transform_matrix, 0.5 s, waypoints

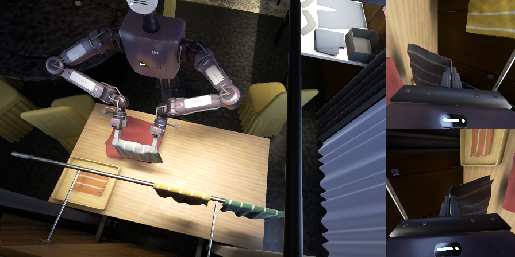R 509 -104 1157, 85 6 -53, -53 0 -85, 3. L 511 96 1157, 85 -9 -52, 53 0 85, 3. Base. Camera 907 340 2265, -45 -5 -89, -20 98 4
right matrix: 0.050 -0.527 0.848 0.509 -0.998 0.004 0.061 -0.104 -0.036 -0.850 -0.526 1.157; gripper: 0.003
left matrix: 0.075 0.526 0.847 0.511 0.996 -0.001 -0.088 0.096 -0.046 0.850 -0.524 1.157; gripper: 0.003
base: 0.000 0.000 0.000

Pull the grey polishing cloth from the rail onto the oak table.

right matrix: 0.050 -0.528 0.848 0.509 -0.998 0.003 0.061 -0.102 -0.035 -0.849 -0.527 1.157; gripper: 0.000
left matrix: 0.075 0.527 0.847 0.510 0.996 0.000 -0.089 0.098 -0.047 0.850 -0.525 1.157; gripper: 0.000
base: 0.003 0.078 0.000
